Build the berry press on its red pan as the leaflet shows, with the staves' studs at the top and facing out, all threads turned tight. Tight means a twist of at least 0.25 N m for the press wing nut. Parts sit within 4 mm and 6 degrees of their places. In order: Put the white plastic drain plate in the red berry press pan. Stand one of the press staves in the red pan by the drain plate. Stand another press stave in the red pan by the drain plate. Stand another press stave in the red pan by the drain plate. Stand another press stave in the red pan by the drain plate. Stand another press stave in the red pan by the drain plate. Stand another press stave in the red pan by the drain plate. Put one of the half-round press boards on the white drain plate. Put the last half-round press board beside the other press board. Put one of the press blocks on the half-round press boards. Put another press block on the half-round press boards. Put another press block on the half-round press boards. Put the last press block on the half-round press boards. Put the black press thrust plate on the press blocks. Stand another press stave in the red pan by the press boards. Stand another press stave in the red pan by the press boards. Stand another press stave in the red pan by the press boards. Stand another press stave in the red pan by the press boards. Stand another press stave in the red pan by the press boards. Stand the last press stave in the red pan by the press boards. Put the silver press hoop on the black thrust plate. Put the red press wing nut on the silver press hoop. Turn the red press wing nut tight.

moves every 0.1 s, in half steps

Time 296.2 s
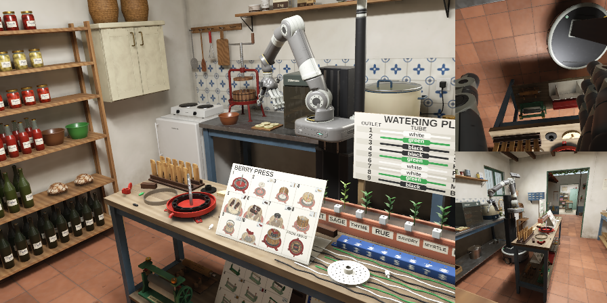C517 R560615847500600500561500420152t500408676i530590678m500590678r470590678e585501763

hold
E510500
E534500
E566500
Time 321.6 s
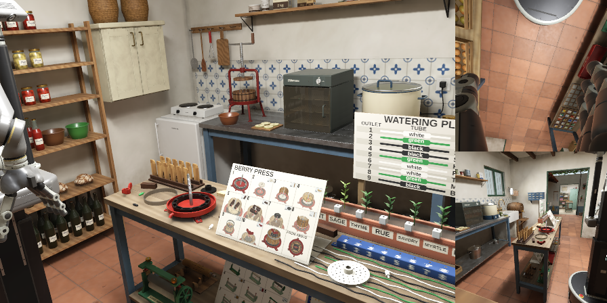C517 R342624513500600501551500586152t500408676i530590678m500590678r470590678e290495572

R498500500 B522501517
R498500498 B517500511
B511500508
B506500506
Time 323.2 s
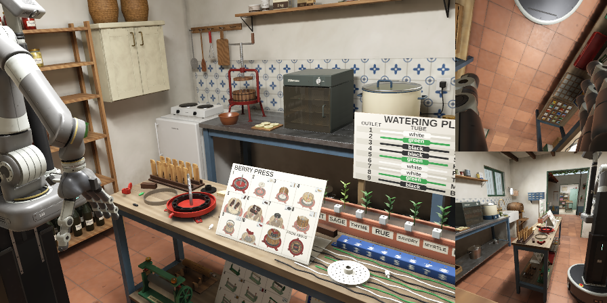C517 R394624496500600500536500593152t500408676i530590678m500590678r470590678e329495548

B558501522
B552500520
B545500517
B535500515
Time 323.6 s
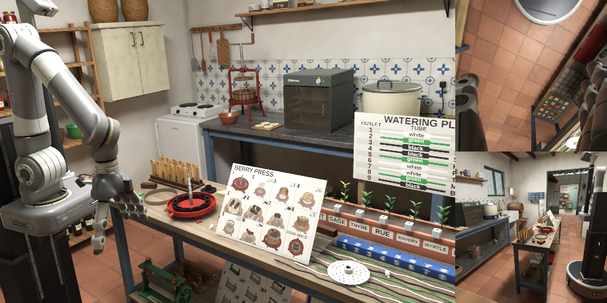C517 R416624490499600501531500595152t500408676i530590678m500590678r470590678e351495537

B523500510
B510500504
hold
hold
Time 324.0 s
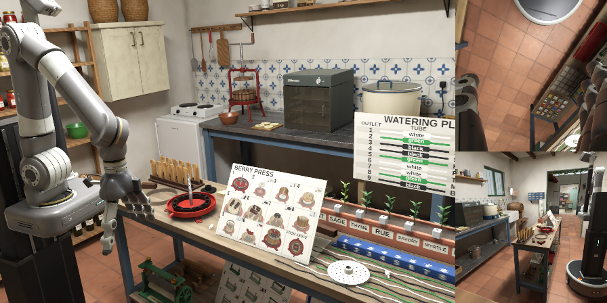C517 R420624489500600500530500595152t500408676i530590678m500590678r470590678e356495535

hold
hold
hold
hold
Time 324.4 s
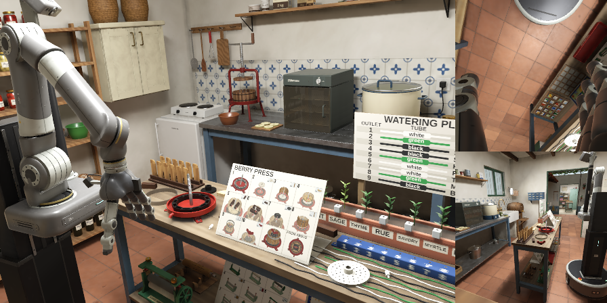C517 R420624489500600500530500595152t500408676i530590678m500590678r470590678e356495535

B502500500
B508500499
B518500499
B529500498
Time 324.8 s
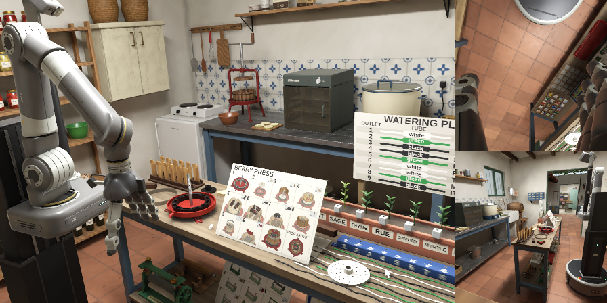C517 R424624488500600500530500595152t500408676i530590678m500590678r470590678e360495533

B540500497
B548500496
B554500496
B559500497
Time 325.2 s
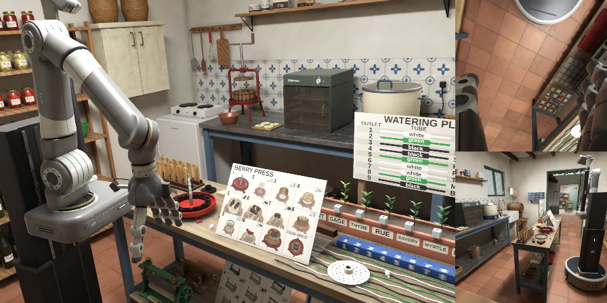C517 R445624476500600500530500595152t500408676i530590678m500590678r470590678e378495523

B563500497
B565499497
B565499497
B562500499
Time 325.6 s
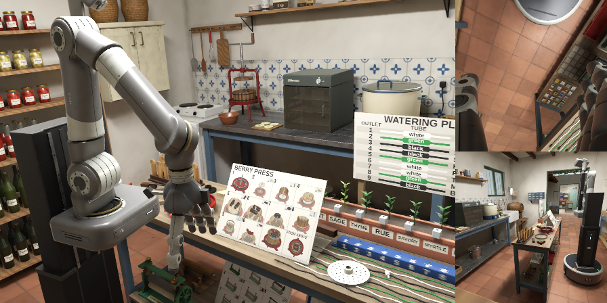C517 R470624461500600500531500595152t500408676i530590678m500590678r470590678e403495510

B558500500
B552500498
B544500498
B535500499
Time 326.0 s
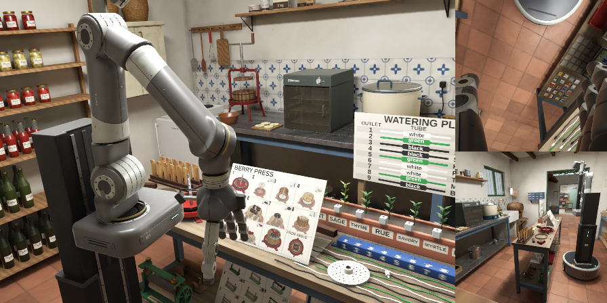C517 R489624451499600501532500595152t500408676i530590678m500590678r470590678e423495499

B525500499
B514500500
hold
hold
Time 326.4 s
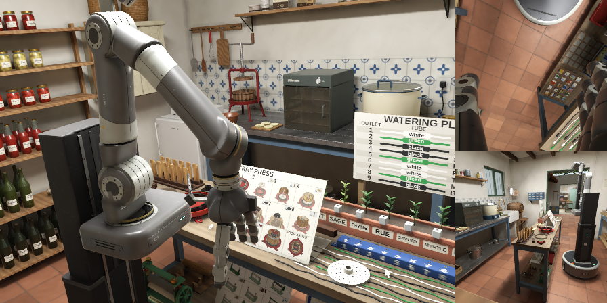C517 R493624448499600501532500595152t500408676i530590678m500590678r470590678e430495495

hold
hold
B500500500
Ri500504498r500504498
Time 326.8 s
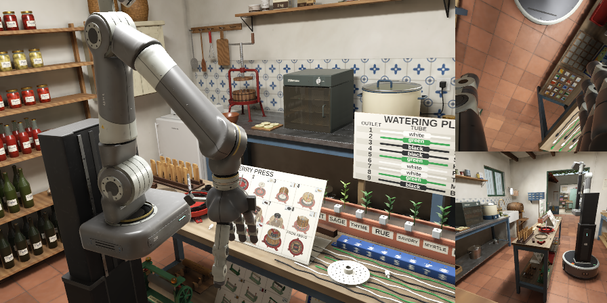C517 R493624448500600500532500595152t500408676i530590678m500590678r470590678e430495495

Ri500515493r500515493
Ri500524487r500524487
Ri500527483r500527483
Ri500521485r500521485
